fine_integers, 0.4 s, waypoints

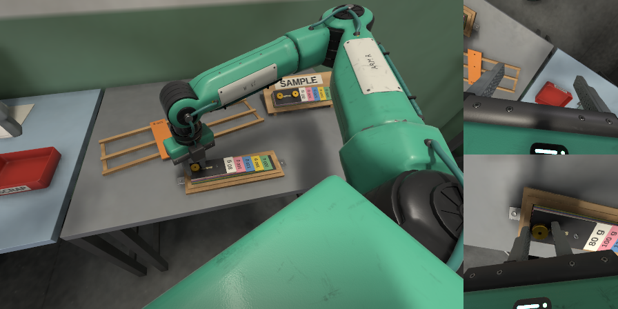R 449 -146 55, -1 0 -100, 2 -100 0, 34. L 462 152 319, 0 0 -100, 0 100 0, 110. Base. Camera 118 -43 512, 53 -36 -77, -56 -83 0
44891,-14586,5501,-31381,-275,108,3358,46152,15208,31911,8,-31405,-20,11000,0,0,0

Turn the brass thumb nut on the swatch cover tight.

44911,-14593,5514,-28125,-13794,36,3358,46165,15224,31912,7,-31409,-31,11000,7,0,0
